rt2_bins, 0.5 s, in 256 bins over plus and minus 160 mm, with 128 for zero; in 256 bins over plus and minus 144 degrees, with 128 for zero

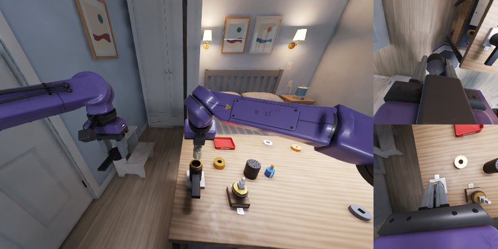R 517 -15 205, 43 0 -91, 0 -100 0, 8. L 443 259 211, 1 0 -100, 0 -100 0, 41. Base. Camera 139 6 502, 87 5 -50, 6 -100 0

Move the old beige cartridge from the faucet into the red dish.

0 202 74 110 128 128 130 254 128 128 128 128 128 128 171 128 128 128
